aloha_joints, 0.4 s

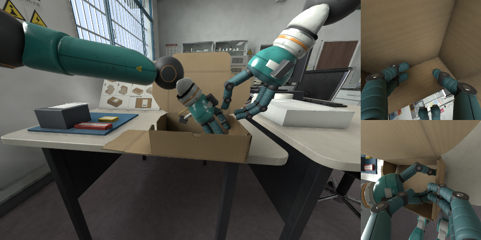R joints 117 76 -90 118 -84 43 -27, 510 -91 114, 22 49 -84, 10 -87 -48, 26, tips 0 -22 145, 12 21 146, -12 21 146. L joints 98 47 -78 102 -106 35 62, 524 -87 36, 20 -69 -70, 91 -14 39, 47, tips 0 33 145, 12 -31 146, -12 -33 146. Torso joints 369. Base. Head 7 18. Camera 185 11 185, 94 11 -31, 12 -99 0
[1.707, 0.825, -1.356, 1.778, -1.848, 0.614, 1.082, 0.38, 0.000, 0.033, 0.145, 0.012, -0.031, 0.146, -0.012, -0.033, 0.146, 2.034, 1.332, -1.571, 2.061, -1.468, 0.756, -0.464, 0.21, 0.000, -0.022, 0.145, 0.012, 0.021, 0.146, -0.012, 0.021, 0.146, 0.369, 0.000, 0.000, 0.000, 0.119, 0.320]

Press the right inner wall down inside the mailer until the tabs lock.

[1.698, 0.819, -1.361, 1.774, -1.861, 0.609, 1.087, 0.44, 0.000, 0.034, 0.145, 0.012, -0.047, 0.148, -0.012, -0.031, 0.146, 2.021, 1.326, -1.577, 2.060, -1.486, 0.746, -0.457, 0.21, 0.000, -0.023, 0.145, 0.012, 0.021, 0.146, -0.012, 0.022, 0.147, 0.369, 0.000, 0.000, 0.000, 0.118, 0.318]
